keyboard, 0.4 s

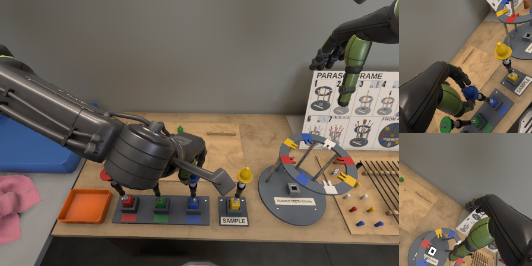R 252 213 323, 0 100 0, 0 0 100, 96, tips 15 -12 123, 21 106 124, 4 106 125, -13 107 122, -28 104 102. L -17 389 223, 0 100 0, -38 0 -92, 30, tips 15 -24 124, 24 -69 125, 7 -70 125, -10 -40 66, -21 -39 59. Base. Head 0 49. Camera 625, 0 75 66, 100 0 0

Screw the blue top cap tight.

R> d2 L> d1 i1 q19
